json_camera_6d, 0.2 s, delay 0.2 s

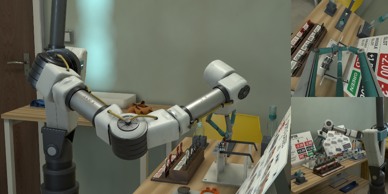R 278 128 1576, 19 66 72, 95 7 -31, 0, tips 0 -7 199, 4 4 199, -4 4 199. Camera 1348, 0 -98 -18
{"arm": {"position": [0.278, 0.128, 1.576], "rotation": [0.261, -0.745, 0.613, 0.946, 0.073, -0.315], "gripper": 0.000, "thumb": [0.000, -0.007, 0.199], "index": [0.004, 0.004, 0.199], "middle": [-0.004, 0.004, 0.199]}}

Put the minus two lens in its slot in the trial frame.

{"arm": {"position": [0.277, 0.130, 1.576], "rotation": [0.261, -0.745, 0.614, 0.946, 0.072, -0.315], "gripper": 0.000, "thumb": [0.000, -0.008, 0.199], "index": [0.005, 0.004, 0.199], "middle": [-0.005, 0.004, 0.199]}}
